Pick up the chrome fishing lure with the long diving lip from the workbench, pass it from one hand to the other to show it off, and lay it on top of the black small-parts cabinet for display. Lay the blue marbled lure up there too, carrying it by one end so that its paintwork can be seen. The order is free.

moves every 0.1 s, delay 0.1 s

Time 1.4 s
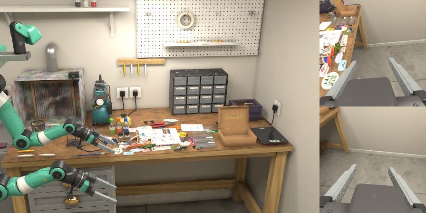C522 R450710538584554509511500401080e339690526 L439710637584554509511500401080e328690625

hold
B501499501
B504497503
B509495507
B514492510
B518489513
B522486517
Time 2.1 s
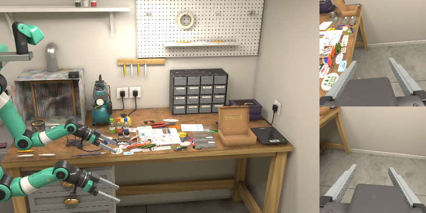C522 R454710539584554510512500401080e344690525 L441710638584554511513500401080e331690624

B526484520
B530481523
B534479526
B538477528
B541475531
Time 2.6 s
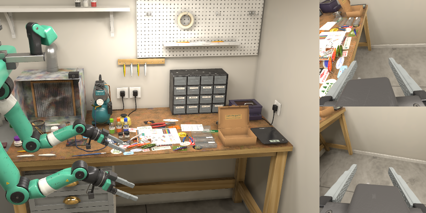C522 R472710543583554517520500402080e363690521 L451710641583554517520500402080e343690618

B544473534
B548472536
B551470538
B554468540
B556467542
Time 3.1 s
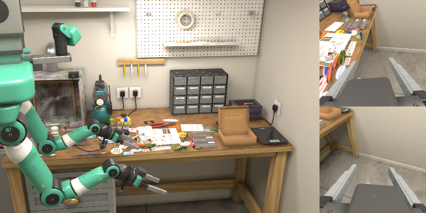C522 R501710553580554527533500405080e396690517 L468710648580554528533500406080e363690611

B558466544
B559465545
B561464546
B563464547
B564463548
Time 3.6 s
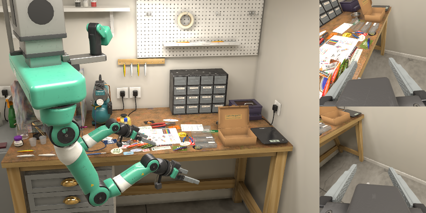C522 R536710572574554540548500412080e439690518 L488710659574554541548500412080e390690606

B564462548
B564462548
B564463548
B564463548
B563463547
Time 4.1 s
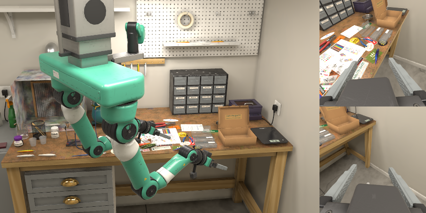C522 R570710599565554553563500422080e484690528 L507710676565554553563500423080e421690605

B562464547
B561464546
B560465545
B558466543
B555468541
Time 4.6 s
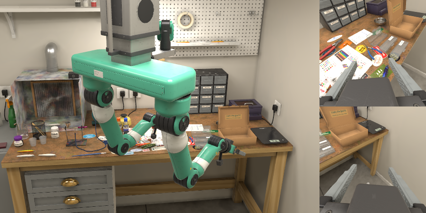C522 R600710633554554565577500436080e533690550 L523710697554554565577500436080e455690612

B552469539
B550470538
B547472536
B544474533
B540476530
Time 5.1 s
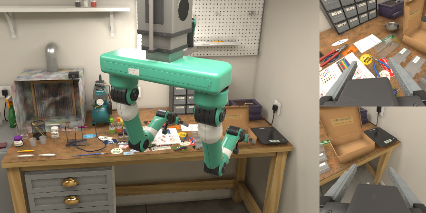C522 R617710660545554571585500447080e557690565 L532710713545554571585500447080e473690618

B536477528
B533480525
B529482522
B525485519
B520487515
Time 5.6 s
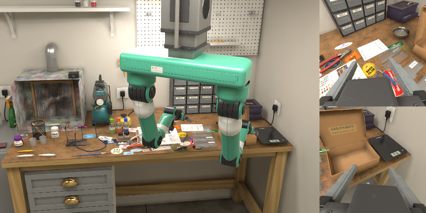C522 R627710682538554576590500456080e578690582 L537710726537554576590500456080e488690626

B516490512
B512492509
B508495506
hold
hold
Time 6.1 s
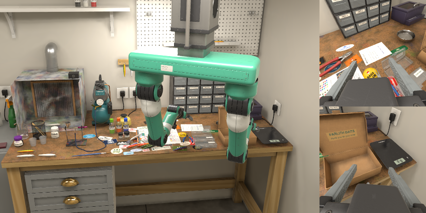C522 R631710691534554577591500460080e586690589 L539710731534554577592500460080e494690629

hold
hold
hold
R484501502505498494460 L494501505504498501460
R468502504510496489460 L488501511508497502460
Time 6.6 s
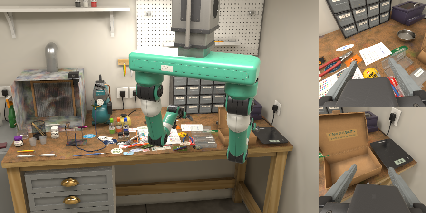C522 R631710691534553577591500460080e586690589 L539710731534554577592500460080e494690629

R454504503514494486460 L480502515512495503460
R452503503515492486500 L477501518514495503460
R452501500514490486470 L474501519516494503468
R454499498513489486500 L471500519517494503500
R458498495512488486500 L470500517517495504500
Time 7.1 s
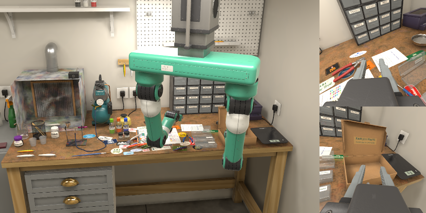C522 R610711693534528590594485469036e578693578 L529710740525537589594511469028e493691628

R460498493511486487500 L468499516517495504500
R461497490509484487500 L467498514516497504500
R461495488508484487500 L467497513515498503500
R461495487507483488500 L466496511513498503500
R461497488507482490500 L466496508512499503500
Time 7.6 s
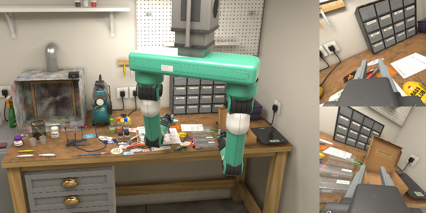C522 R590709689515508599594467488036e576694569 L514710747519513597595523478028e490691628

R466500490507481492500 L466497505511499503500
R472502493506480493500 L466497503509501503500
R475503496504479494500 L467497501508502504500
R474502498502479494500 L468498499506503504500
R474501500499479494500 L469499496505504504500
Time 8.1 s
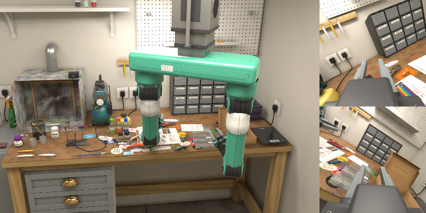C522 R575709686484499599588455514036e576694566 L499709750520498598593531482028e485690631

R474501501497479494500 L469499494503506504500
R475502501495479494500 L470500491501507504500
R475502500494479493500 L470500489500508503500
R477503499492480493500 L471500487498509503500
R478503498491481493500 L471500485497509502500
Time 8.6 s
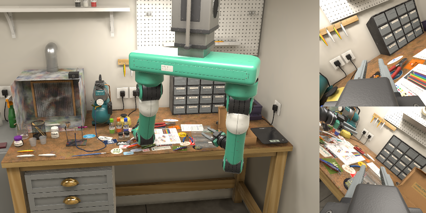C522 R563710686452509587573449546036e578694573 L484708746531496595589537473028e479690632

R480503496490482492500 L470499482495510502500
R481503494489482492500 L470500480493511502500
R481503492488483491500 L469500477491511502500
R481503491488483491500 L469500474490511502500
R481503490488484491500 L467500472488511503500
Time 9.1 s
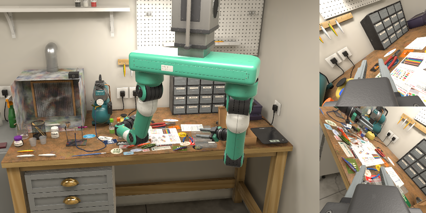C522 R553711684431530566549452573036e581692584 L469708737546507588581536454028e470689632

R480503489488484491500 L465501470486512503500
R479503489487484491500 L463502469485511503500
R478503488487484490500 L462503468484511504500
R478503487487484490500 L463504467483511504500
R478503486487485490500 L462505466482511505500
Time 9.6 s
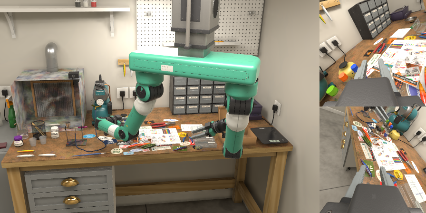C522 R543713679424552538521465591036e581688595 L452710722560530574569527433028e457684634

R478502485487485490500 L463506464481510505500
R478502484487485490500 L464506464481510505500
R480502483487484490500 L466505464482509505500
R482502482487485490500 L468504466483509505500
R486502482487485490500 L473503470485508505500
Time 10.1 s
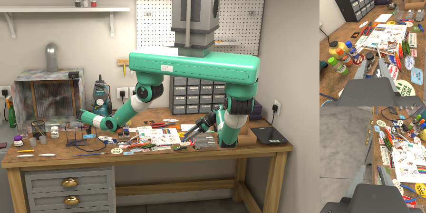C522 R533714672428569506493484599036e578682608 L434713705566554552557510418028e441672638

R489501483488486490500 L478502475487506504500
R494500489492490493500 L487501485492504503500
hold
hold
R500500500
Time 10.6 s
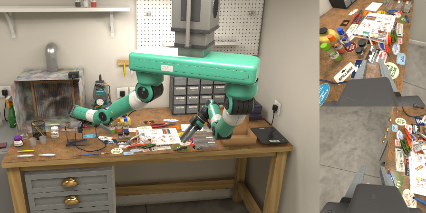C522 R529715666436575485477500597036e573675617 L426713697566564539550500414028e432662640

hold
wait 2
B506496504
B516489511
B529482519
B539476526
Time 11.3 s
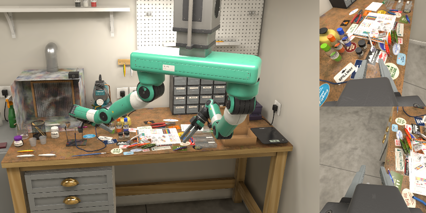C522 R530715668436575484475500597036e575675619 L427713697566564539551500414028e435662641

B546472531
B550469534
B552468535
B550469533
B546472530
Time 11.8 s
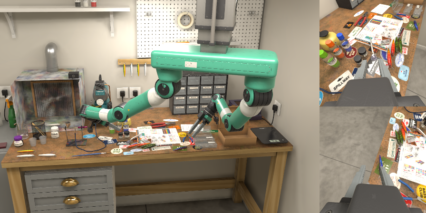C522 R545715685439575477464500593036e595675642 L439713702561564547561500421028e452662647

B538477526
B528483520
B516490512
B506496504
hold
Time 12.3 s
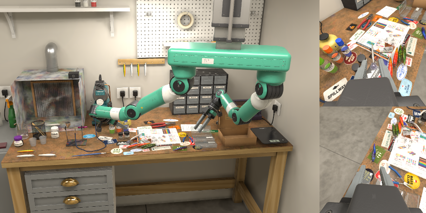C522 R554714699441575472456500590036e607675660 L447713707557564552568500426028e465662653

hold
hold
hold
R496505498 L503505503499500502500
R492510496 L507510507497500503500
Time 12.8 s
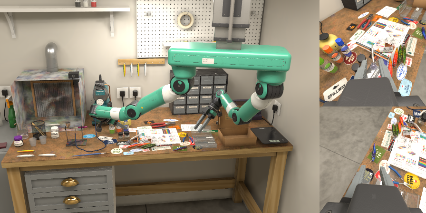C522 R554715698441575472457500590036e607675660 L446713706556564552568500426028e465662653

R485519493501500499500 L514519513494501506500
R480525491501501498500 L518526517492501508500
R477529489501501498500 L520530519491501510500
R478529490501501498500 L520529519491500509500
R482524492 L516523515492500508500
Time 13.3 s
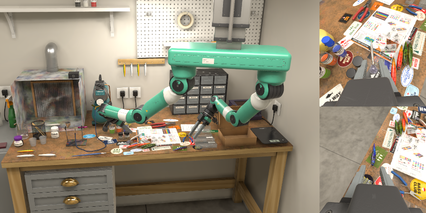C522 R545725695442577472457500590036e604676657 L454724713548576543567500425028e474670656

R487517494501501499500 L511516511494500506500
R493508497 L505509506
R497503499
hold
hold
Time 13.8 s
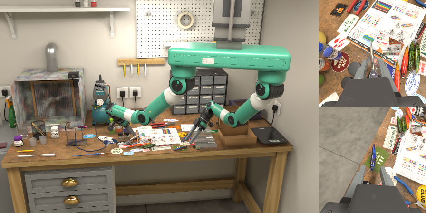C522 R541731693443578474458500591036e601677656 L458730717543582538567500425028e480674660

hold
R499503500 L501503501
R497507499 L503507502
R495512498 L504512503
R494515497 L505515504
R494516496 L505515505
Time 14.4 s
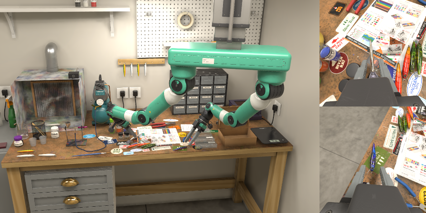C522 R539734692443578473458500591036e600676656 L459733718543582538567500425028e480674660

R495514497 L505513504
R496510498 L503510503
R497506499 L502506502
hold
L500501500
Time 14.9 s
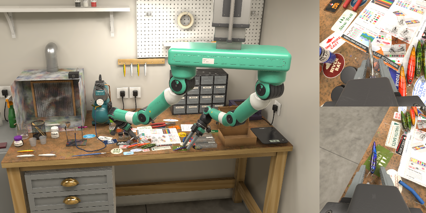C522 R537739691443578474458500591036e599675656 L461738719543582538567500425028e481673661

hold
R500500500500500500464 L500500500500500500472
hold
hold
hold
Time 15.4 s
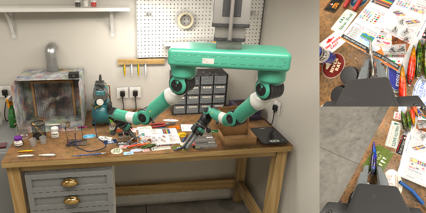C522 R537739691443578474458500591014e599675656 L461738719543582538567500425011e481673661

hold
hold
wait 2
R500498500 L500497500
R500493500 L500491500
R500484500 L500481500
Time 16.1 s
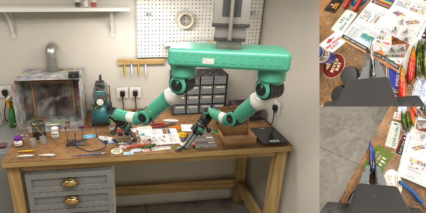C522 R537739691443578474458500591013e599675656 L461737719543582538567500425010e481674661

R501475501 L503472501501501500500
R505468503500501500500 L510465504503502500500
R511464506499504500500 L520462507504504501500
R520465511499507500500 L532463510507506501500
R528468516499510500500 L541467514509507502500
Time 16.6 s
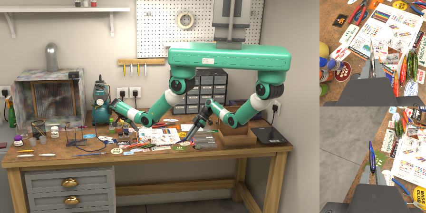C522 R540725693442578476461500592013e601677654 L465723721542581540564504424010e484677660

R534472520500513501500 L548471516511508502500
R537474522500514501500 L551472517511509502500
R539476523500515501500 L552472517512509502500
R539475524500515500500 L552472517511509503500
R539475523500515501500 L553473517511510503500
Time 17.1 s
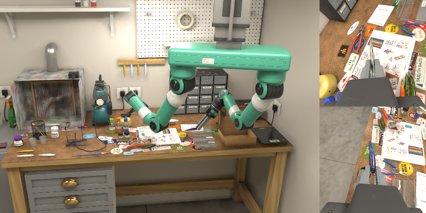C522 R557712702437577490482499598013e609680654 L488708728544576548554521418010e496684658

R539475524501515502500 L553473517510511502500
R540476524502516503500 L553473517509511501500
R539475524502517503500 L553473516507512501500
R539475524502517504500 L553473516507512501500
R539475525503516504500 L552473516507513501500
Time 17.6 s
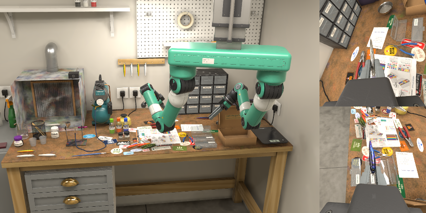C522 R576700713434575509509496599013e619680655 L514696735550570550538535414010e505686660

R540475524503516504500 L552473515507513501500
R540474524503516504500 L552473515506513502500
R540474524502516504500 L552473515506512502500
R540475524502516503500 L552473515505512502500
R540475524501515502500 L551473515505513503500
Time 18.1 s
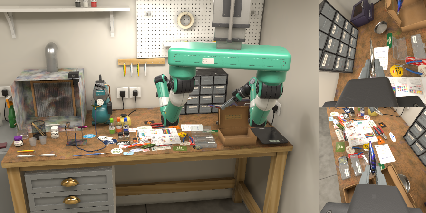C522 R596687724435570530536494593013e628678657 L539683741558567546518545412010e512682670

R541475524500515501500 L551474515505513503500
R541475524499514501500 L552474515504513503500
R541475523500514501500 L551474514504512504500
R541475523500514501500 L551473514504512504500
R541475523499514500500 L551474514504512505500
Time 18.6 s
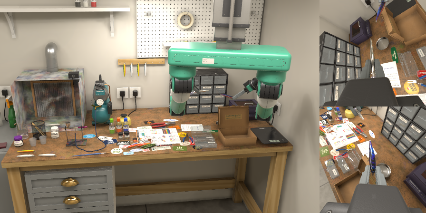C522 R616675735442568544557495582013e638671663 L564670748563568538497551414010e522673683

R542476523498514500500 L551474514504512505500
R542476522497514499500 L550474515504512507500
R542476521496514498500 L549475514503512508500
R542476522495514497500 L550474515503512508500
R543476522495514497500 L550474515503512509500
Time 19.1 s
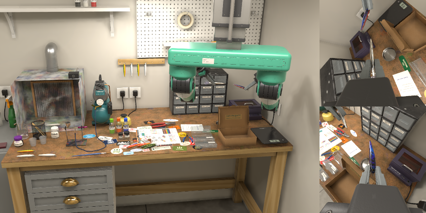C522 R636664745454571553574498567013e647659670 L589658754562573529474554420010e537657695

R542476521495514497500 L549475515503511509500
R538478519496512497500 L544477513503510508500
R533481516496511497500 L537480512503509507500
R524487512497508498500 L527485509502507505500
R516491508498506499500 L518490506502504503500
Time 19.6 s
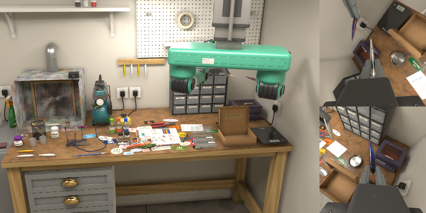C522 R655653753467577555586500551013e654642676 L610647759556580521453552429010e553630700

R508496504 L508496503
hold
L500500501500500500500
hold
hold
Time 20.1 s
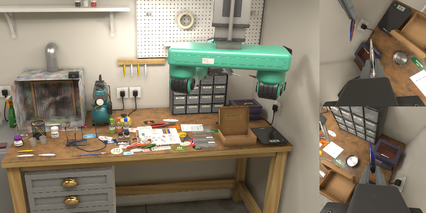C522 R658652755470578555588500548013e655637677 L613646760556581521450552431010e556622699

hold
B502501504
B510501515
B522502530
B533502545
B541504558
